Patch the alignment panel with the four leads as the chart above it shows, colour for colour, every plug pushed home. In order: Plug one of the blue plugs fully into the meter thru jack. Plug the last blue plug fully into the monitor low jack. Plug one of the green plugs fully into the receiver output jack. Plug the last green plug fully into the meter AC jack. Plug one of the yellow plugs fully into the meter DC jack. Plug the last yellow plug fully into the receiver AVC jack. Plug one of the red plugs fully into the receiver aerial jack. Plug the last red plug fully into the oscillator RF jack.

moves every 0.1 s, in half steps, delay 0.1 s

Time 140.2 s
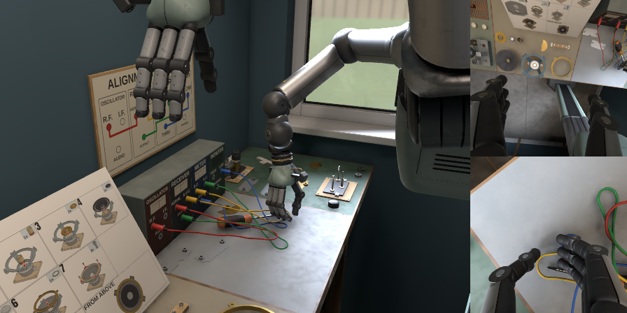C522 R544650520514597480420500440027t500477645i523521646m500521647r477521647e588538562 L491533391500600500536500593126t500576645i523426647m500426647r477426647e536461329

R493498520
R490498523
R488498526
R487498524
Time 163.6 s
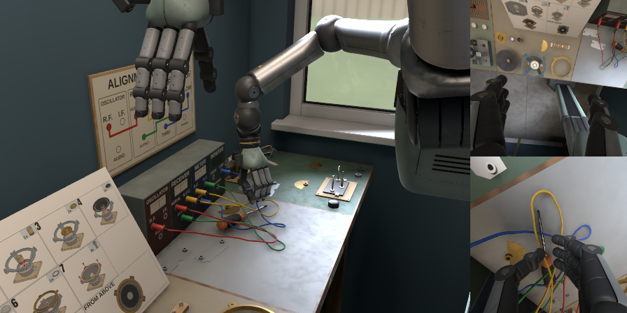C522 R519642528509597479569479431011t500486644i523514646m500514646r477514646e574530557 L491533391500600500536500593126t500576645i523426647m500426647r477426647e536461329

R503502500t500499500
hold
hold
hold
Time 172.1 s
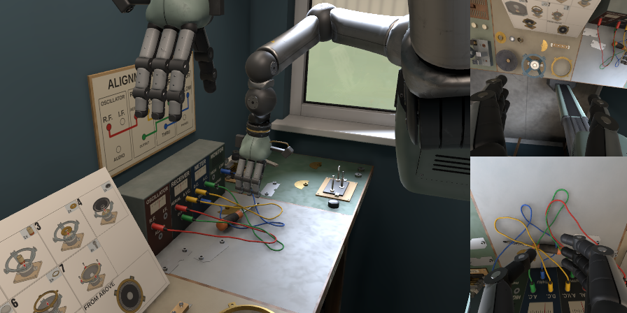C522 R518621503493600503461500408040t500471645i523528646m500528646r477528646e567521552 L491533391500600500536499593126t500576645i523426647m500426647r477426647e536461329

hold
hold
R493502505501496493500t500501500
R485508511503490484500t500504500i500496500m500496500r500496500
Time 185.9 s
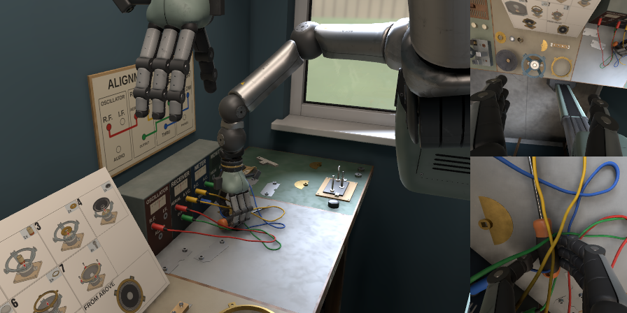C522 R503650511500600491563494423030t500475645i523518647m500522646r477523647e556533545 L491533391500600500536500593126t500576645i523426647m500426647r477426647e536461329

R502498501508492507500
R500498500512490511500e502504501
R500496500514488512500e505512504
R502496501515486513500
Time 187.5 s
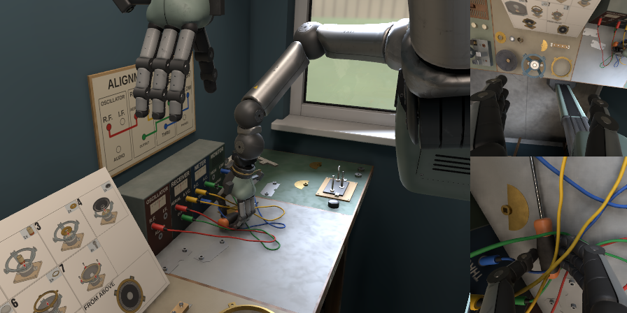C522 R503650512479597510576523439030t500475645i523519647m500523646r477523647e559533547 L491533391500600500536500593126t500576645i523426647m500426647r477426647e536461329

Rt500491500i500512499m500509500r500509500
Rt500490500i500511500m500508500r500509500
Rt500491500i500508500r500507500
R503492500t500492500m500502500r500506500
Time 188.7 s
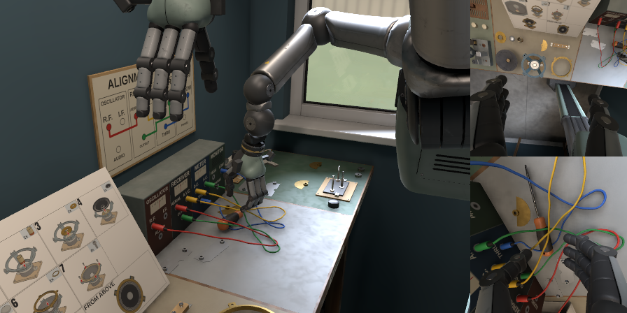C522 R510632509480597510569521431050t500464645i523532647m500532646r477533647e564523550 L491533391500600500536499593126t500576645i523426647m500426647r477426647e536461329

R512482486494530498500e494488495
R510480485493530499500
R513482485494530500500
R513484485494530500500
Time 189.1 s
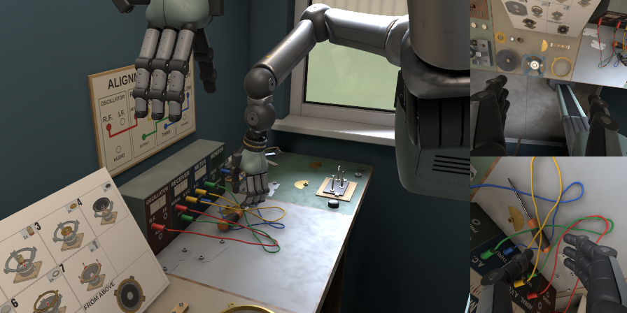C522 R512629506483598510554518418049t500466645i523532646m500532646r477532647e563522550 L491533391500600500536499593126t500576645i523426647m500426647r477426647e536461329

R512484486494530500500
R510484485493530502500
R509486487493528502500
R509486487493528502500
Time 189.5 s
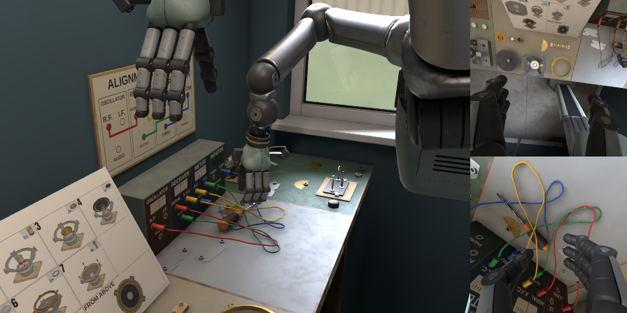C522 R514626503484598509532513406049t500466645i523532646m500532646r477532647e563521550 L491533391500600500536499593126t500576645i523426647m500426647r477426647e536461329

R512486486493530502500
R512486486495530503500
R512484486495530503500
R512484486495528503500
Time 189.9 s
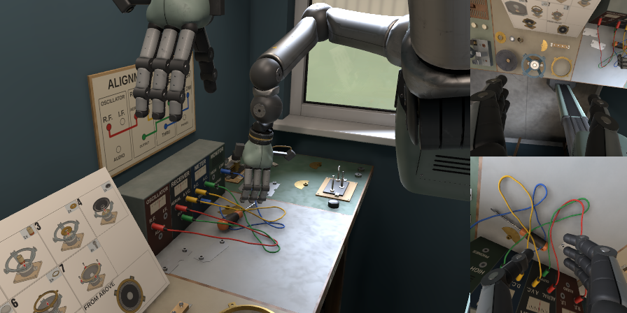C522 R516623500484598508513510401049t500466645i523532646m500532646r477532647e564521550 L491533391500600500536499593126t500576645i523426647m500426647r477426647e536461329

R512484486495530503500e497490497
R510486485495530503500
R510484485496530505500
R512484484496528505500
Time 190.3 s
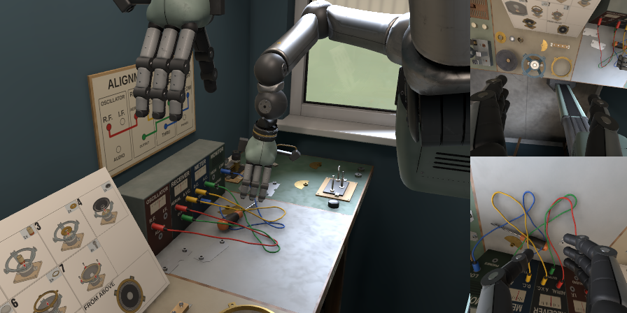C522 R518620497483598507487505401049t500466645i523532646m500532646r477532647e563520550 L491533391500600500536500593126t500576645i523426647m500426647r477426647e536461329

R513482482496528505500
R513482482496528505500e491478489
R513482482496526505500e489468485
R512484486497520503500e492474488
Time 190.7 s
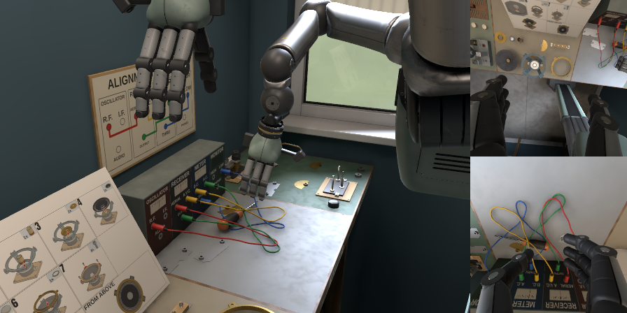C522 R520616493481598508467501406049t500466645i523532646m500532646r477532647e562515548 L491533391500600500536500593126t500576645i523426647m500426647r477426647e536461329

R509488489499514502500e492486491
hold
R504498498
hold
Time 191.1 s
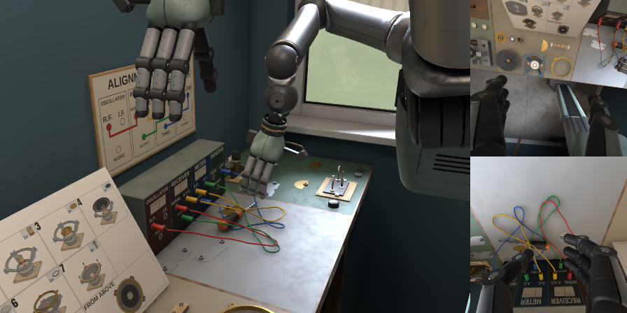C522 R521615492481598509461501408049t500466645i523532646m500532646r477532647e561513546 L491533391500600500536499593126t500576645i523426647m500426647r477426647e536461329

hold
hold
hold
hold
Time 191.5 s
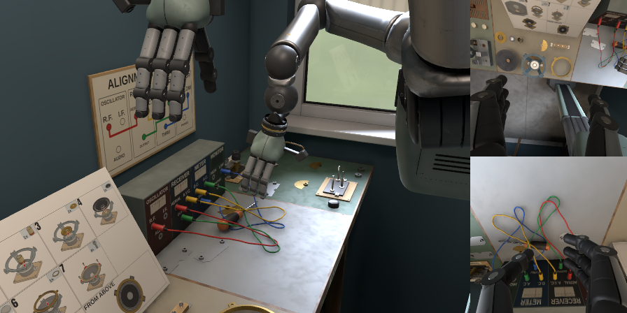C522 R521615492481598509461501408049t500466645i523532646m500532646r477532647e561513546 L491533391500600500536499593126t500576645i523426647m500426647r477426647e536461329

hold
hold
hold
hold
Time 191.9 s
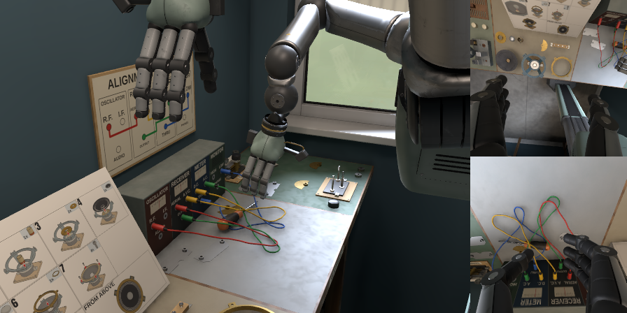C522 R521615492481598509461501408049t500466645i523532646m500532646r477532647e561513546 L491533391500600500536499593126t500576645i523426647m500426647r477426647e536461329

done
